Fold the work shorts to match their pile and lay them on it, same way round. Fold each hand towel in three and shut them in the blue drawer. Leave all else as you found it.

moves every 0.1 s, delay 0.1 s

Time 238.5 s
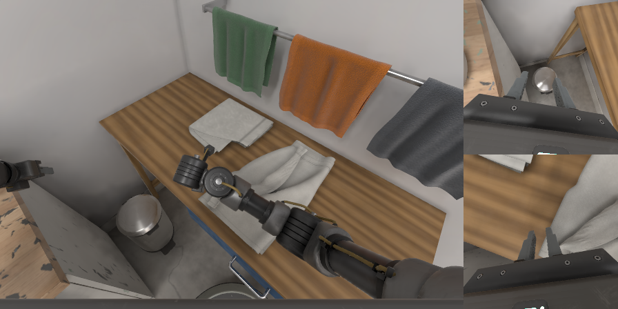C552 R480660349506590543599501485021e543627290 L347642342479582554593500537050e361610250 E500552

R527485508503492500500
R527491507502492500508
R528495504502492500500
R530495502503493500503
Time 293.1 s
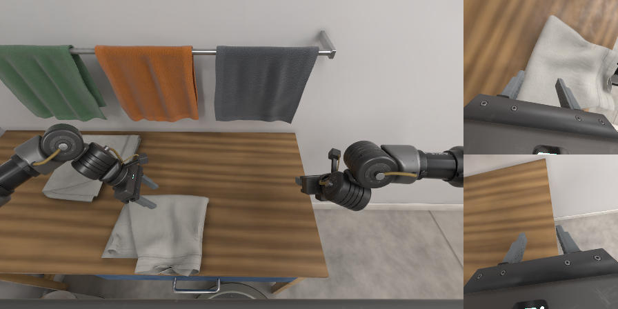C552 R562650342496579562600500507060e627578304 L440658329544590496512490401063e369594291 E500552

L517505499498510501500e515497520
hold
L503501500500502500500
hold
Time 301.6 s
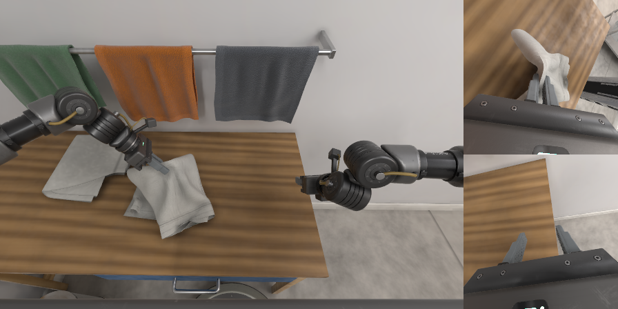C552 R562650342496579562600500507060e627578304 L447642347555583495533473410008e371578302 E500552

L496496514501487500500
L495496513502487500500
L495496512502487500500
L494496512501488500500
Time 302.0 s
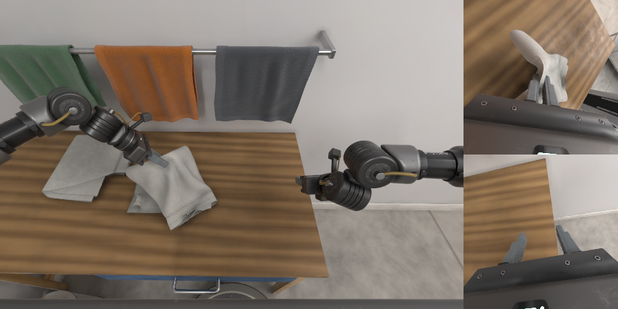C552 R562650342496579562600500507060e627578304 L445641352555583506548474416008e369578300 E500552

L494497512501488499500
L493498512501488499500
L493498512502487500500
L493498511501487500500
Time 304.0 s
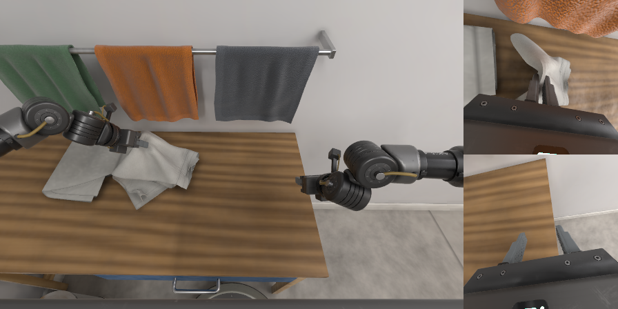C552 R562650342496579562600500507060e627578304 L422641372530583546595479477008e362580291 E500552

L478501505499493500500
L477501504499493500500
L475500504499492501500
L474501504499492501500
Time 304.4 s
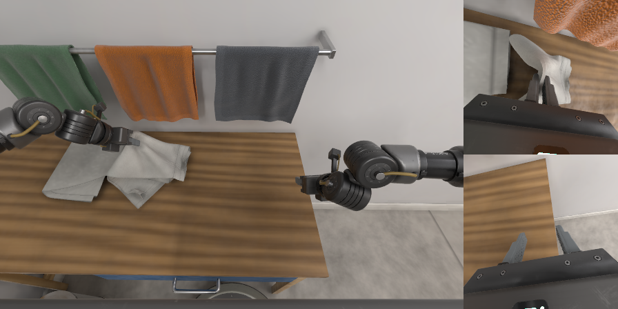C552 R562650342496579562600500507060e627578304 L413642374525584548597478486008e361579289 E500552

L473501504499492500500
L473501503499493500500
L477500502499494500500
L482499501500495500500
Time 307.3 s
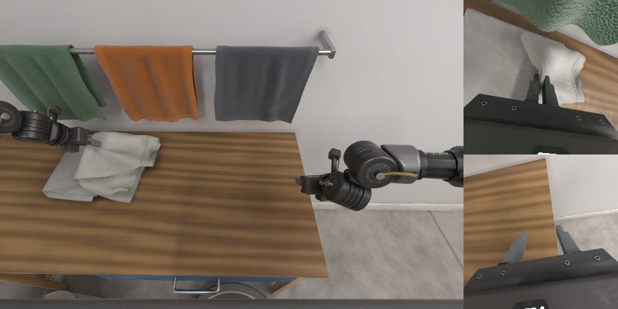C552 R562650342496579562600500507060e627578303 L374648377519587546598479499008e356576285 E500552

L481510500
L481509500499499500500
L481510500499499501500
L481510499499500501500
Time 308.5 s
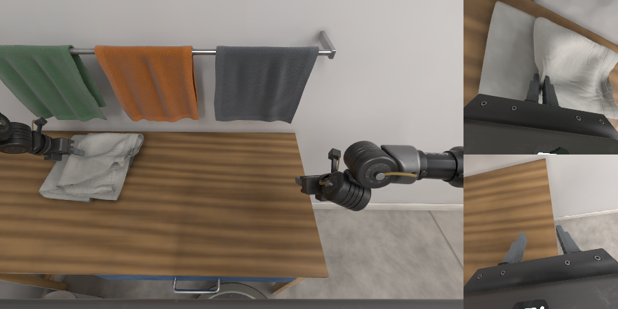C552 R562650342496579562600500507060e627578304 L353662377519588542598479500008e365579295 E500552

L489508499
L491506499
L493506499
hold
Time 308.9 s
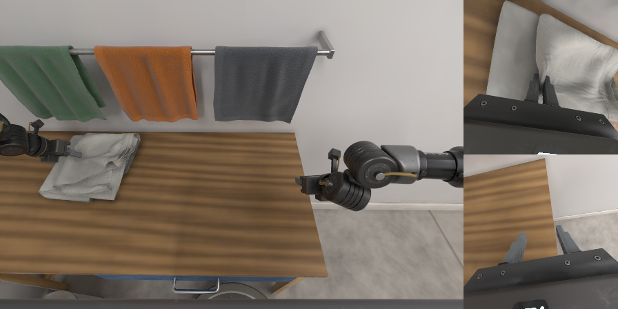C552 R561650342496579562600500507060e626578304 L349663377520588543598478500008e367579299 E500552

hold
hold
hold
hold
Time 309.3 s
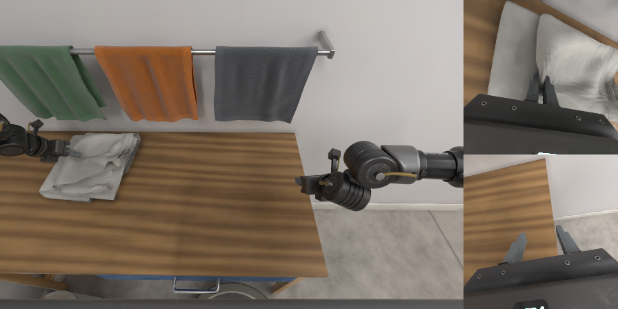C552 R561650342496579562600500507060e626578304 L349663377520588543598478500008e367579299 E500552

hold
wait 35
L496502499
L496498499500500503500
L496494499501500504500
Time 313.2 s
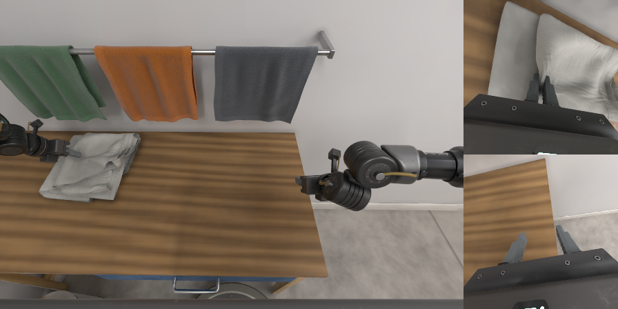C552 R561650342496579562600500507060e626578304 L349662377519588543598479500008e366579297 E500552

L496491499501499505500
L496491500502498504500
L495494500502498504500
L491498500502498504500
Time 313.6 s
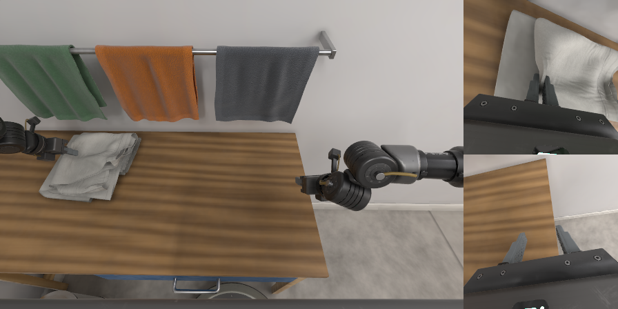C552 R562650342496579562600500507060e627578304 L348660376513588545599485501008e361578292 E500552

L487500501502497504500
L483501501502497504500
L483501500501497503500
L485503500501497503500
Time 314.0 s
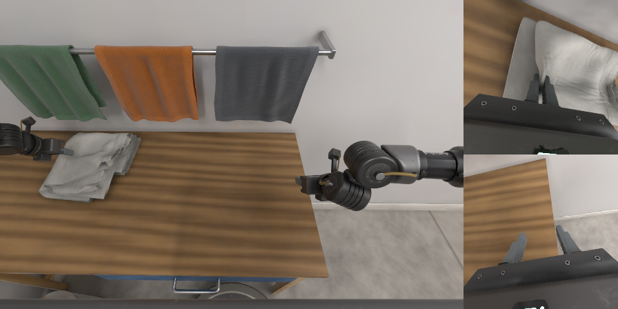C552 R562650342496579562600500507060e627578303 L342660376508588547599489504008e361578290 E500552

L490504501
L493506500
L496506500
L498505500
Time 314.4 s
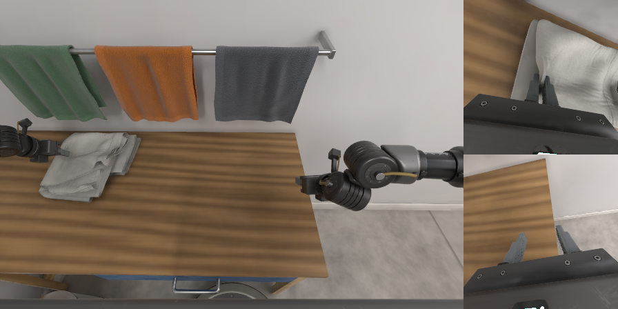C552 R562650342496579562600500507060e627578303 L339662377506588548599490505008e362579292 E500552

hold
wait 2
L497501500500500501510
L495501500501500502512
L494500500
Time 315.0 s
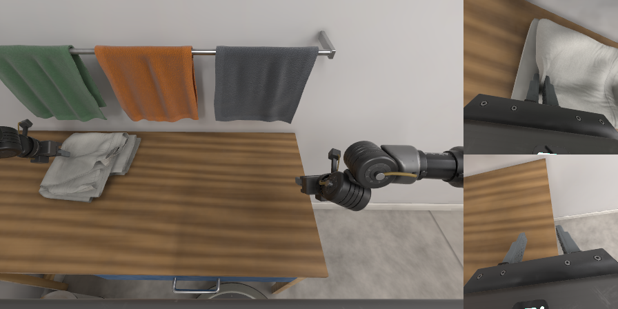C552 R562650342496579562600500507060e627578304 L338662377506588548599491505009e362580292 E500552

L494499500500500502513
L496498501
L496498501500500502510
L496498501
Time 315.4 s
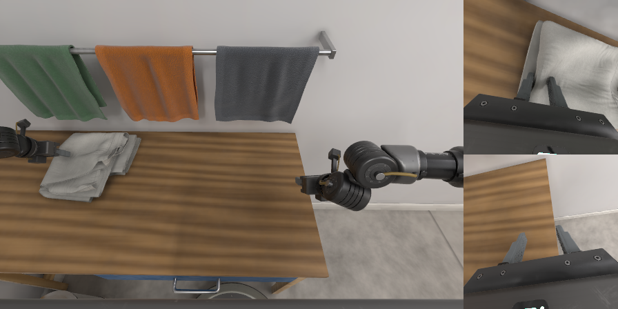C552 R562650342496579562600500507060e627578304 L336662377504588548600493505036e363579293 E500552

L495496499501500502506
L495486496
L494477492501500501505
L496473490501501500500
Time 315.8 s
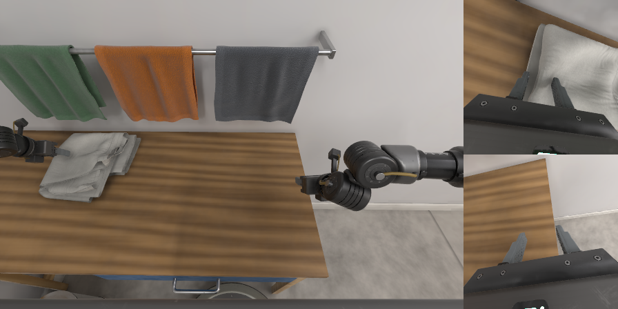C552 R562650342496579561600500507060e627578303 L334658376502587549600495505050e359577288 E500552

L500476488501503500500
L504479487500505500500
L507482486500507501504
L511484485499508501500
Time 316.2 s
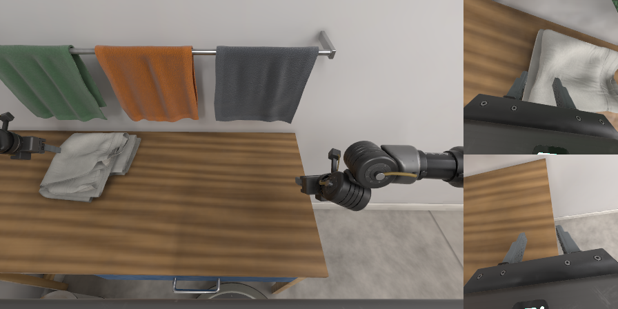C552 R562650342496579562600500507060e627578304 L334649371503587549600496500054e352572280 E500552

L514485483499509501500
L518486482499509501500
L521487481499509502503
L525489481500508502500
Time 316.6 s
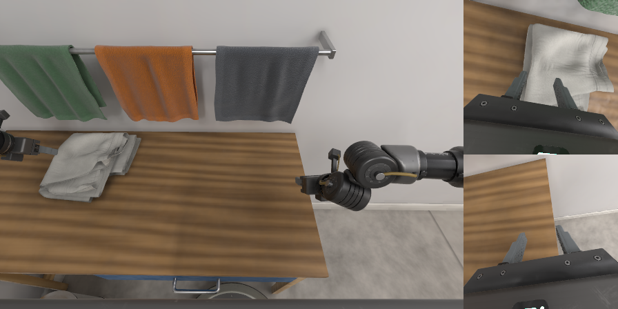C552 R562650342496579562600500507060e627578303 L341643364507587548599498488057e348568271 E500552

L528491479499508501500
L532494477499509501500
L533496478499509501500
L522498485
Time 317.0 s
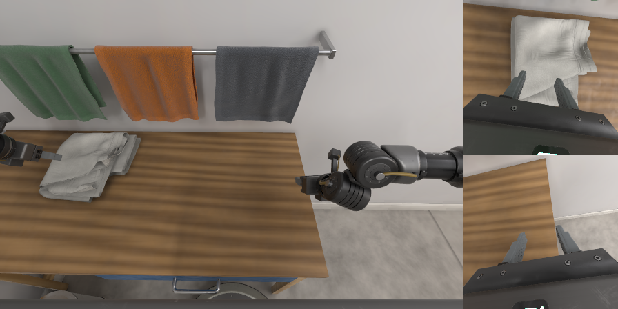C552 R562650342496579562600500507060e627578304 L352640356511588546597500477057e344565263 E500552

L509499494500502500503
hold
hold
hold
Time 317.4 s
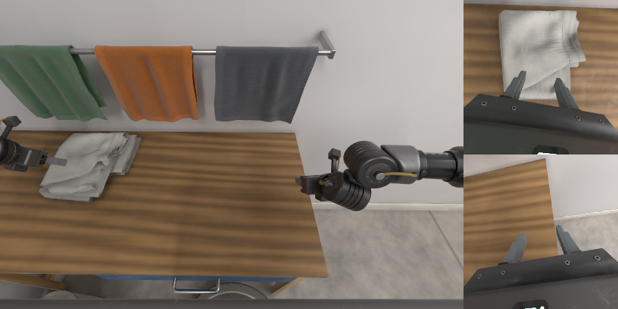C552 R562650342496579562600500507060e627578304 L356640353512588546597501474060e344565262 E500552

hold
hold
L501501503500503499500
L502504507501507499500e502500507
L502507512502512498503
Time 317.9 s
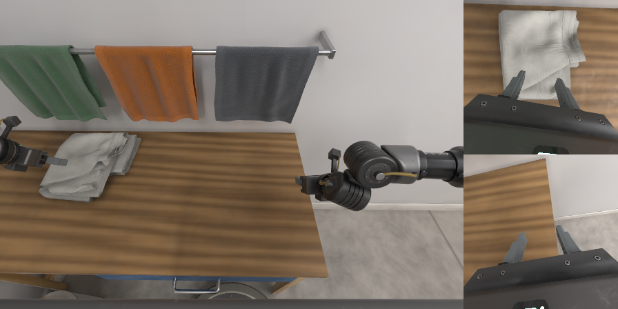C552 R562650342496579562600500507060e627578304 L356640354514588545596500471060e344565263 E500552

L503509514503515498505
L504510515503516497500
L503510515503516498500
L503510516502517498500
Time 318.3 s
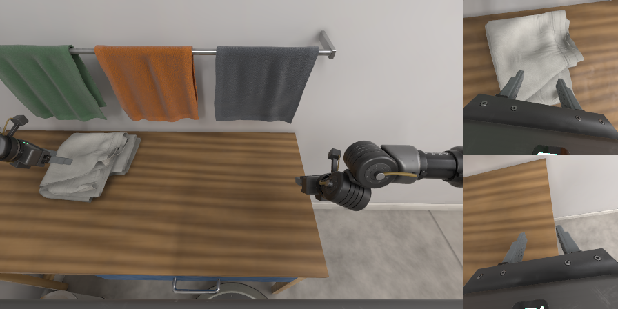C552 R562650342496579562600500507060e627578304 L357643360526586545588498452065e347568270 E500552

L503511515502517498504
L504510515503517497500
L504511514503517497500
L504511515503517497500
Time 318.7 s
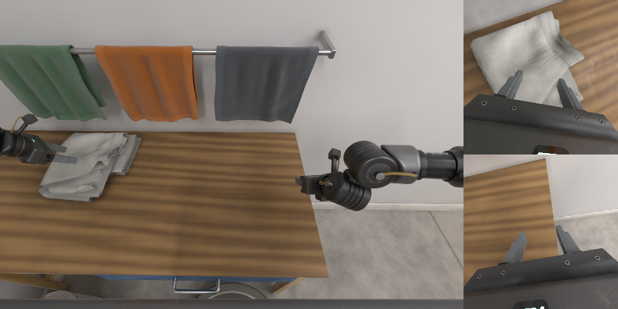C552 R562650342496579562600500507060e627578304 L359648366539583540574498433069e354571284 E500552

L504512514502516498504
L502510514502513499500
L499506515503512500500
L498504513503511499500
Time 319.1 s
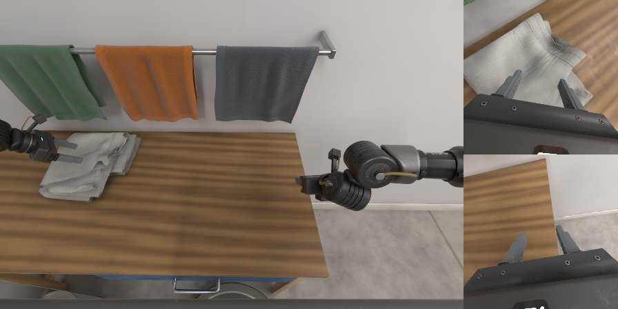C552 R562650342496579561600500507060e627578303 L360652371549580533558498419073e372573305 E500552

L499504508502510499500
L501505503501508499500
hold
hold
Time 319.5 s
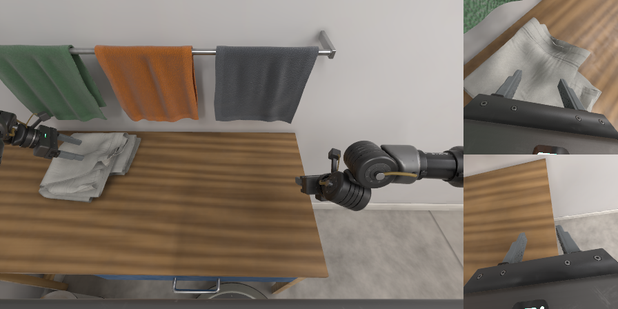C552 R562650342496579562600500507060e627578304 L360653375554579528547500412073e377579308 E500552

L500500500500500500500
hold
hold
hold
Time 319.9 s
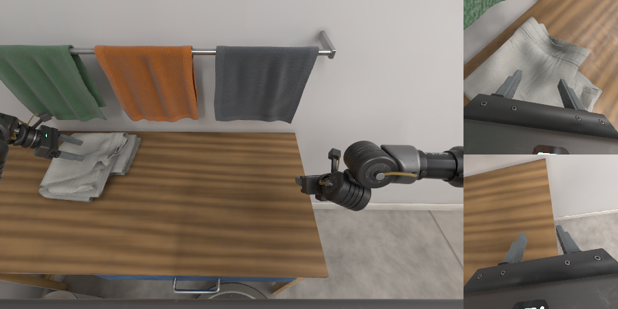C552 R562650342496579562600500507060e627578304 L360654375555579528546499411073e377579307 E500552

L500502500500499500500
L501504500501497500500
L502506499501496500500e496497498
L503505499500497500500e495497497
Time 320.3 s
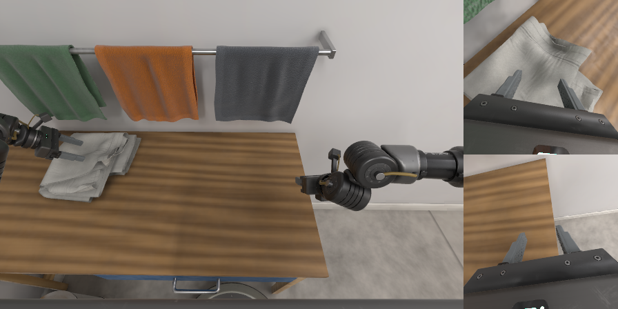C552 R562650342496579562600500507060e627578303 L360655374554579530549500413073e376579307 E500552

L503505499500497500500e493496496
L503505499500497500500e492496494
L503505499500496500500e491496493
L503505499500497500500e492497494
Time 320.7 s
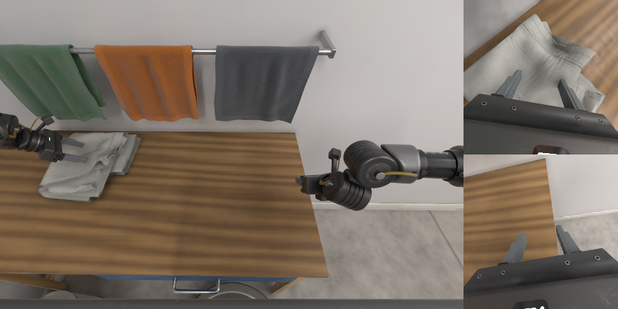C552 R562650342496579562600500507060e627578304 L362657374553579532552500415073e373577305 E500552

L503505498500497500500
L504504499500498500500
L505504499500498500500
L504504499500498500500
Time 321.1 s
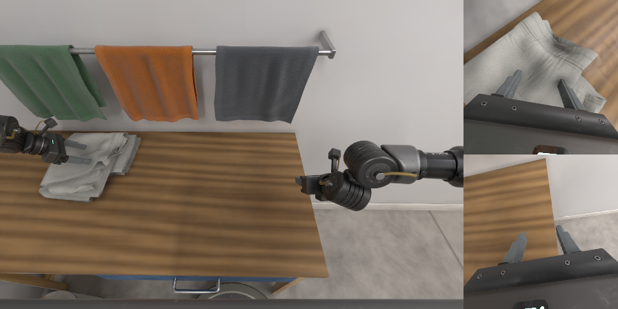C552 R562650342496579562600500507060e627578304 L363659374551579535556500417073e371577303 E500552

L504504499
L505503499
L505503499
L505503499
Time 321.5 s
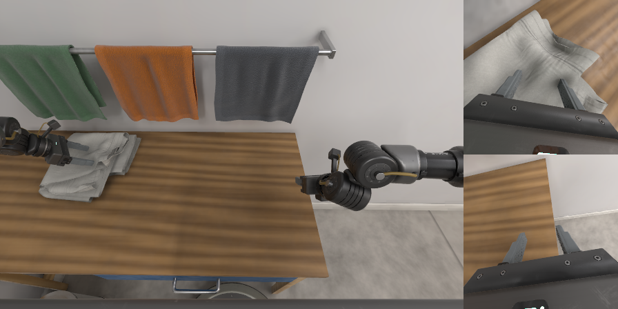C552 R562650342496579562600500507060e627578304 L365660374551579535557500418073e369577301 E500552

L505503500
L506503500
L507503499
L506503499
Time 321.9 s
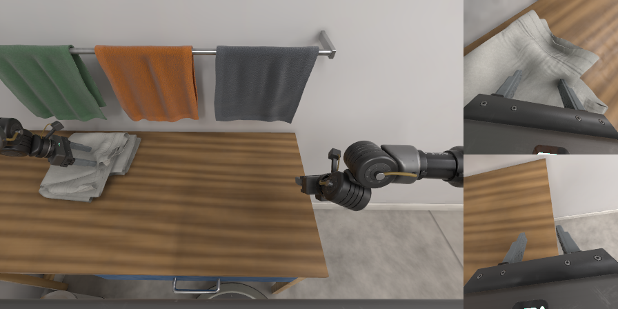C552 R562650342496579562600500507060e627578304 L367662374551579535557500418073e368577300 E500552

L506502499
L506501500
L507501500
L506501500
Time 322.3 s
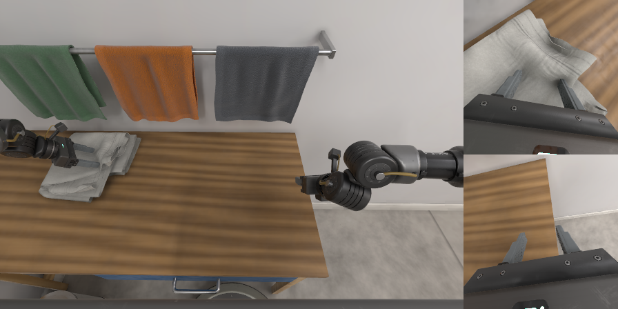C552 R562650342496579562600500507060e627578304 L369662373551579535557500418073e367577299 E500552

L506501499
L506501499
L507502499
L507501499e499504498
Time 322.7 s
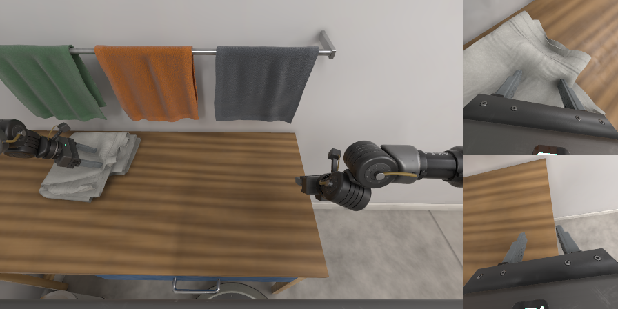C552 R562650342496579562600500507060e627578304 L372663373551579535557500418073e366578297 E500552

L507501500
L507501500
L507501499
L506501499
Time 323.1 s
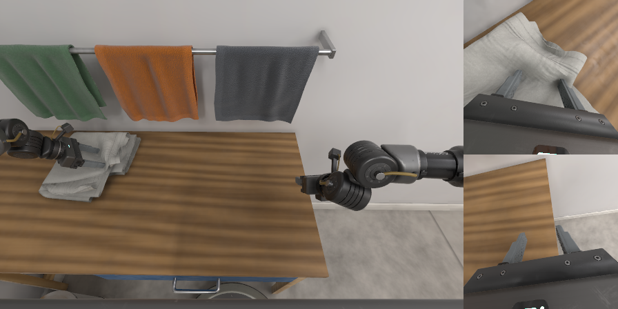C552 R562650342496579562600500507060e627578304 L374663373551579535557500418073e365578296 E500552

L506501499
L507501500
L507501500
L508501500
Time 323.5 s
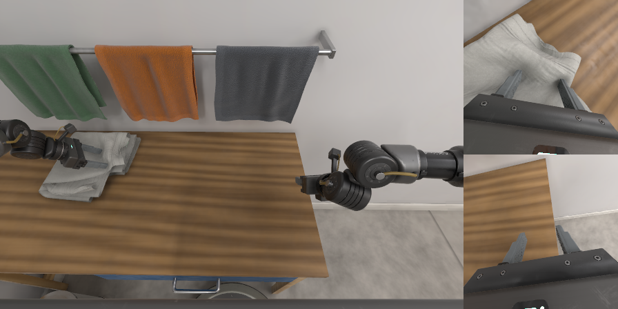C552 R562650342496579562600500507060e627578304 L376663373551579536557500418074e364579295 E500552

L507502499
L507502499
L507501499
L508501500
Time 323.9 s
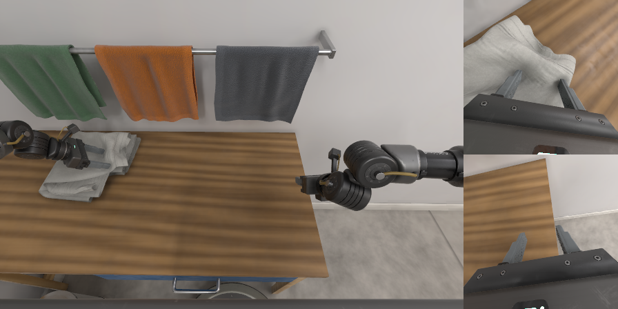C552 R562650342496579562600500507060e627578304 L379663373551579536557501418074e363579294 E500552

L508502500
L507502499
L507502499
L498501500
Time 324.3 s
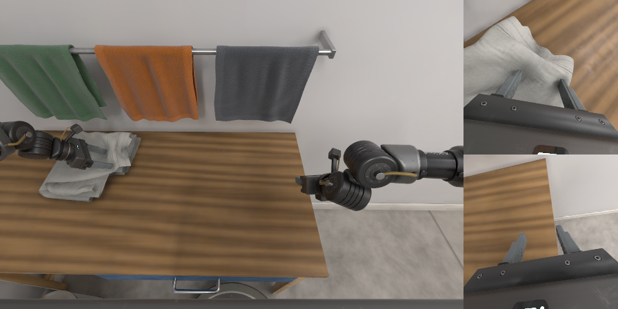C552 R562650342496579562600500507060e627578304 L381664373550579536557501418074e363579293 E500552

hold
hold
L500501500
hold
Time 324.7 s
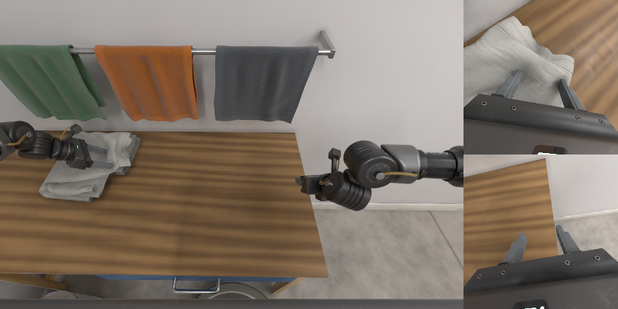C552 R562650342496579562600500507060e627578304 L381663373551578536557501418073e363579293 E500552

hold
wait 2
L498496499
L496490498
L495482496499499500500
